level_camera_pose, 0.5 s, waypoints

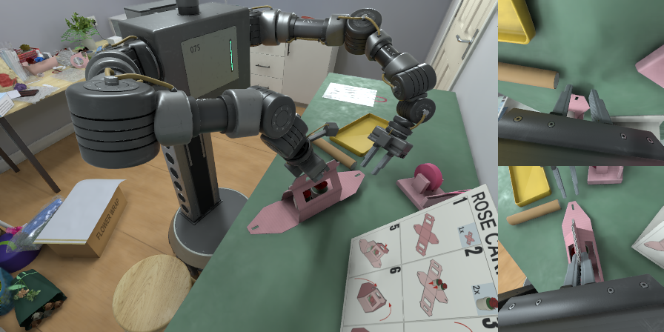R 171 456 470, 51 81 28, 48 0 -88, 3. L 378 542 587, -44 87 -24, 48 0 -88, 33. Base. Camera 585, -1 67 74, 100 2 0
R543614368551581528548500412003 L595635397456587476548500412033 B500500500

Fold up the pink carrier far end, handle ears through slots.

R544615368549583527548500412004 L589640394456586476548500412013
